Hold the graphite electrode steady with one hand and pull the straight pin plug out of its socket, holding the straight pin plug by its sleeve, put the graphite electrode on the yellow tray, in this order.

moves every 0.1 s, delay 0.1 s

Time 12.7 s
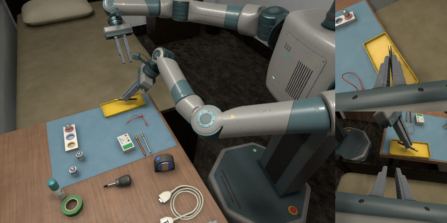C545 R450654487528573438409500459022e517609536 L450673444434575495493500600007e533634372

L500510499e498495501
L500507499e498495501
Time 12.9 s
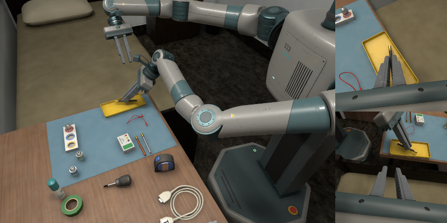C545 R450654487528573438409500459022e517609536 L450675444434575495492500600007e533634372

L501503500500500500511e498493500
Le498494501
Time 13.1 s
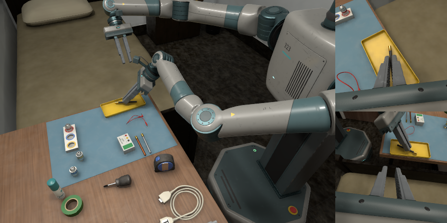C545 R450654487528573438409500459022e517609536 L449677444434575495492500600007e533633372

hold
L501499499
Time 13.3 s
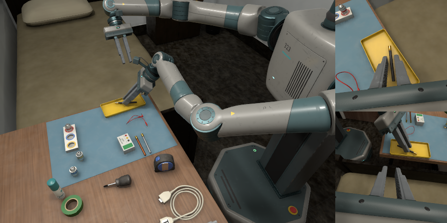C545 R450654487528573438409500459022e517609536 L449678444434575495492500600018e532632372

hold
hold
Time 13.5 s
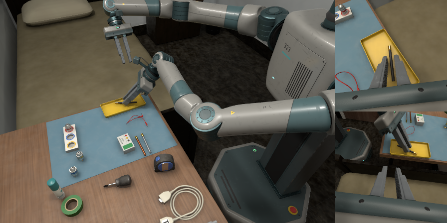C545 R450654487528573438409500459022e517609536 L449678444435575495492501600018e532631372

hold
L502493500
L503486500e496486500
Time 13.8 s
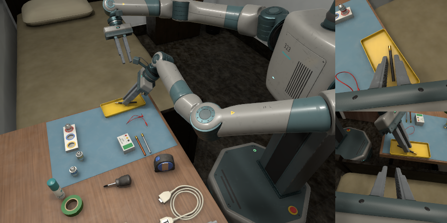C545 R450654487528573438409500459022e517609536 L449678444435575495492501600018e532631371

L507472500e491470496
L512460500e488457493
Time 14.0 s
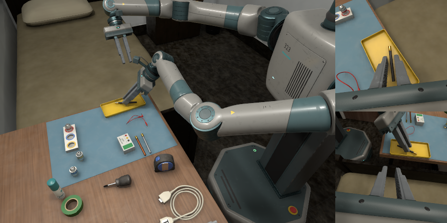C545 R450654487528573438409500459022e517609536 L449676444435575495492500600018e532630371

L519452500e489458492
L524450501
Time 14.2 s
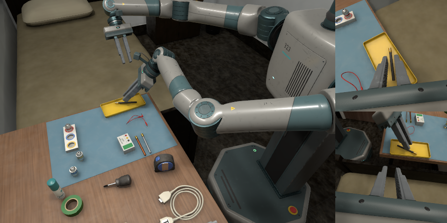C545 R450654487528573438409500459022e517609536 L451671444434575495492500600018e530624370

L526454501e494469495
L523460501e495467496
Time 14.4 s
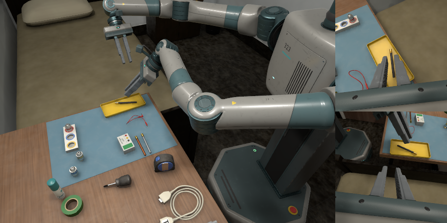C545 R450654487528573438409500459022e517609536 L454663444434575495493500600018e528618368

L518469500e496471498
L512479500
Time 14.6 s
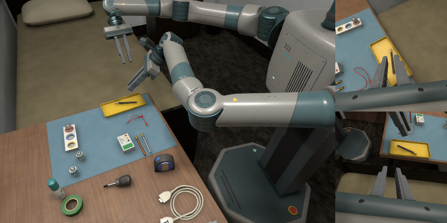C545 R450654487528573438409500459022e517609536 L458656445434575495493500600018e527612367

L507488500
hold
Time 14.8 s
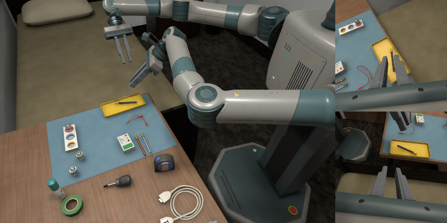C545 R450654487528573438409500459022e517609536 L460652445434575495493500600018e526608366

hold
hold
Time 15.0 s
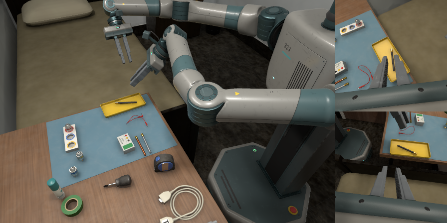C545 R450654487528573438409500459022e517609536 L461651445434575495492500600018e526607366

hold
hold
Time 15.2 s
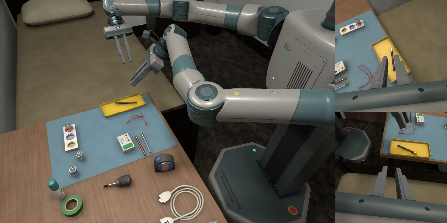C545 R450654487528573438409500459022e517609536 L461651445435575495492500600018e526607366

hold
hold
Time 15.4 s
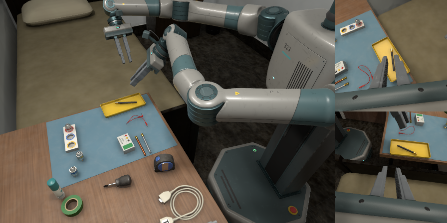C545 R450654487528573438409500459022e517609536 L461651445435575495492501600018e526607366

hold
hold
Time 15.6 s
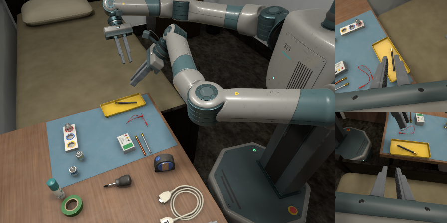C545 R450654487528573438409500459022e517609536 L461651445435575495492501600018e526607366

hold
hold
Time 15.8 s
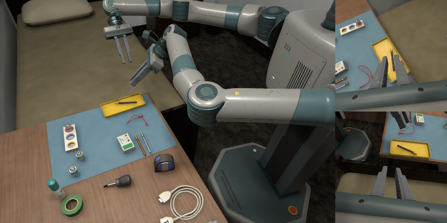C545 R450654487528573438409500459022e517609536 L461651445435575495492501600018e526607366

done
